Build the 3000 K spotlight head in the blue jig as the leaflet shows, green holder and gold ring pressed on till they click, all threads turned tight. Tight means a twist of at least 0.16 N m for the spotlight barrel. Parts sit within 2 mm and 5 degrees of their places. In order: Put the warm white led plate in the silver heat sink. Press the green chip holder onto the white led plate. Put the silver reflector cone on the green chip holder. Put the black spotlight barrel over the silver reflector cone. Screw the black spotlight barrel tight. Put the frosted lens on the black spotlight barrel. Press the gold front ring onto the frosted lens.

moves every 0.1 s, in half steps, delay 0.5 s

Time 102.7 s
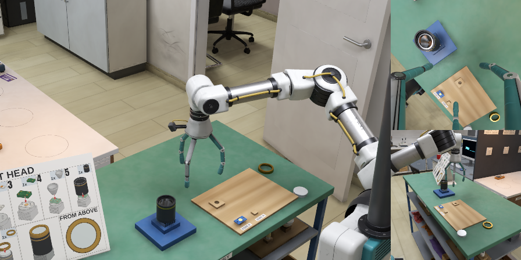C531 R520754618499600500536500593126t500432700i561535700m440535700e610673617

R631524537499482498500t500512500i490494500m510494500e628534515
R630524535499482498500t500511500i490494500m510494500
R630526535501482497500t500505500i490494500m509495500
R628526536501484497500t500504500i496497500m505498500
R628528536502484499500i496497500m503499500
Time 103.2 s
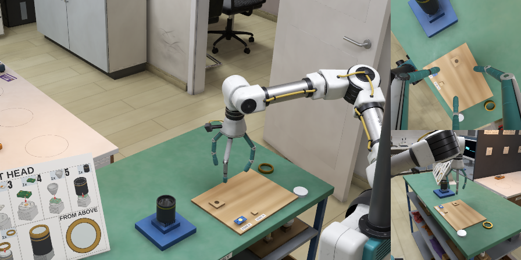C531 R547758627499600500525500597088t500452700i546527700m456525700e637677624

R628532536500484500500t500507499i494496499m507496499
R628534536499484498500t500501500i498499500m501499500e616566477
R626536536499486498500t500499500i499500500e610566470
R619538534499486498500e604562464
R610542531499488498500
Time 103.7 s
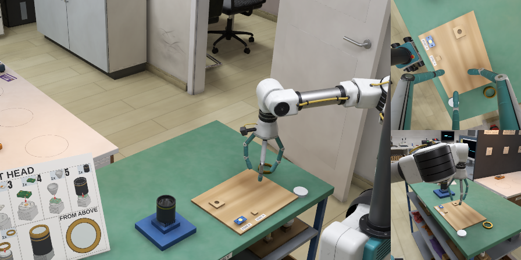C531 R574764635499600500513500599066t500462700i535520700m466520700e663686625

R587550523501490497500
R559556515501492497500
R531552507
R513540500
R504524499
